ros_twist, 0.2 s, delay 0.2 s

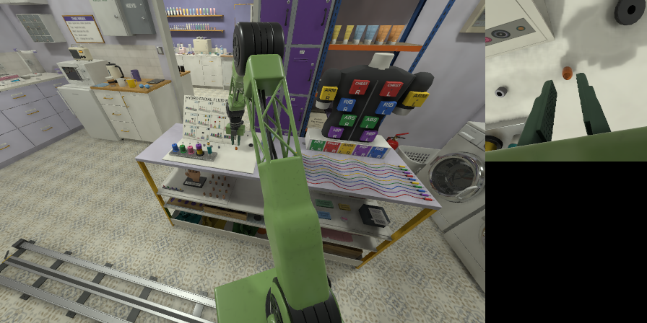R 888 -25 896, 0 0 -100, -47 -88 0, 28. Base. Head -16 40. Camera 22 172 1495, 74 -21 -64, -27 -96 0

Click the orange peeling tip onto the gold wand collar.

twist: {linear: {x: -0.002, y: -0.004, z: -0.060}, angular: {x: 0.00, y: 0.00, z: 0.00}}
gripper: {position: 0.028}
cmd_vel: {linear: {x: 0.000, y: 0.000}, angular: {z: 0.00}}
head: {pan: 0.00, tilt: 0.00}
